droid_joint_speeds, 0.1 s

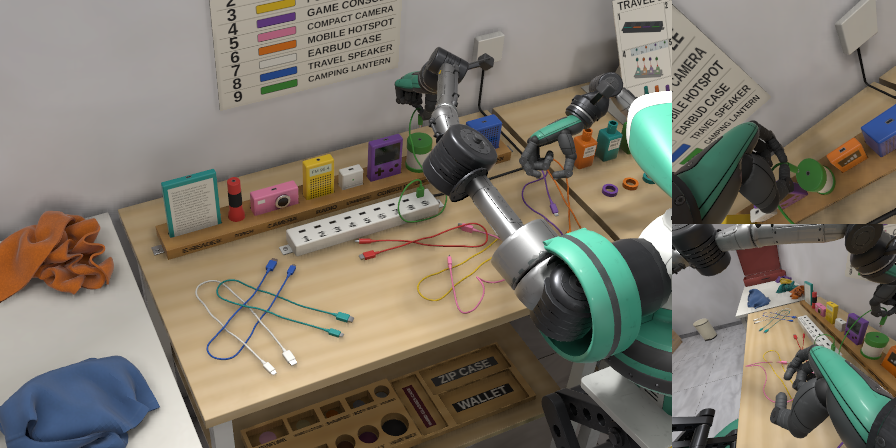R joints 58 29 -33 96 99 -89 7, 444 -22 172, -61 35 -71, 51 86 -1, 10, tips 18 29 107, 18 65 108, 6 43 74, -10 40 66, -22 40 59. L joints 116 11 -119 48 93 -51 40, 752 93 161, 4 2 -100, -100 1 -4, 0, tips 17 -37 107, 19 -53 109, 6 -45 63, -10 -43 56, -22 -42 51. Torso joints 200. Base. Camera -656 928 1324, 67 -31 -67, -41 -91 1

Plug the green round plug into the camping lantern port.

[0.00, 0.00, -0.01, 0.00, -0.01, 0.00, 0.00, 0.90, 0.000, 0.000, 0.000, 0.000, 0.000, 0.000, 0.000, 0.000, 0.000, 0.000, 0.000, 0.000, 0.000, 0.000, 0.000, -0.04, 0.10, -0.04, 0.29, -0.38, 0.17, 0.38, 1.00, 0.000, 0.000, 0.000, 0.000, 0.000, 0.000, 0.000, 0.000, 0.000, 0.000, 0.000, 0.000, 0.000, 0.000, 0.000, 0.002, 0.000, 0.000, 0.00]
